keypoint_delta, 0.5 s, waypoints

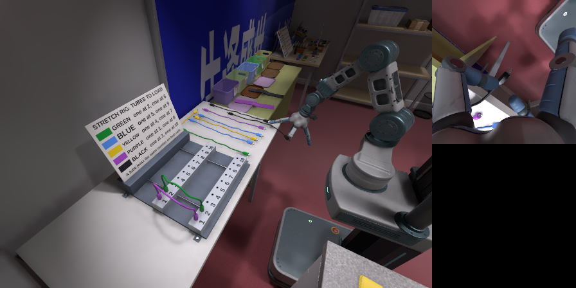R 439 721 916, -22 97 12, -50 0 -87, 32, tips 0 -25 128, 123 0 139, 0 25 127, -123 0 139. Base. Camera 1515, 1 66 75, 100 -1 0

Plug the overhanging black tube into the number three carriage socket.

R496488502504500498504500498t500500500i501500499m500500501r500500500 B500500500
